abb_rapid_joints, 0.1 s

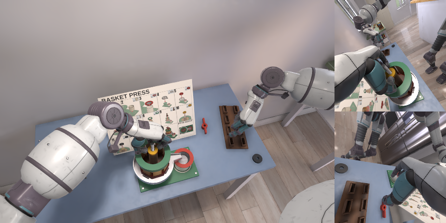R joints 87 76 -69 116 121 -71 -102, 537 -294 171, 23 21 -95, -59 81 4, 51, tips 22 10 153, 21 110 155, 8 54 93. L joints 115 52 -91 112 121 -65 -48, 571 96 248, -12 -1 -99, 21 98 -4, 20, tips 25 -30 134, 26 -84 136, 8 -56 79. Torso joints 442. Base. Camera 248 231 1018, 48 -28 -83, -48 -88 3
T_ROB_R: MoveAbsJ [86.8,76.3,-68.6,115.7,121.3,-70.8,-102.1], vmax, fine, tool0;
T_ROB_R: g_MoveTo 51.4;
T_ROB_R: Set_thumb [21.7,10.3,152.8];
T_ROB_R: Set_index [21.4,110.1,154.8];
T_ROB_R: Set_middle [8.3,54.2,93.0];
T_ROB_L: MoveAbsJ [115.0,52.5,-90.6,112.2,121.4,-65.2,-48.2], vmax, fine, tool0;
T_ROB_L: g_MoveTo 20.3;
T_ROB_L: Set_thumb [24.7,-29.5,133.8];
T_ROB_L: Set_index [26.2,-84.5,136.0];
T_ROB_L: Set_middle [8.5,-55.9,78.9];
Set_torso [442.3];
Set_base [0.0,0.0,0.0];

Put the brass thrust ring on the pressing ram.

T_ROB_R: MoveAbsJ [85.9,77.8,-72.3,116.8,118.9,-72.1,-99.8], vmax, fine, tool0;
T_ROB_R: g_MoveTo 37.0;
T_ROB_R: Set_thumb [23.2,21.4,137.6];
T_ROB_R: Set_index [21.9,100.1,147.8];
T_ROB_R: Set_middle [8.2,54.1,92.9];
T_ROB_L: MoveAbsJ [115.2,52.5,-90.5,112.2,121.4,-65.3,-48.2], vmax, fine, tool0;
T_ROB_L: g_MoveTo 26.7;
T_ROB_L: Set_thumb [24.7,-24.8,133.8];
T_ROB_L: Set_index [25.3,-89.7,135.9];
T_ROB_L: Set_middle [8.5,-54.4,86.4];
Set_torso [440.9];
Set_base [-0.1,0.0,0.0];
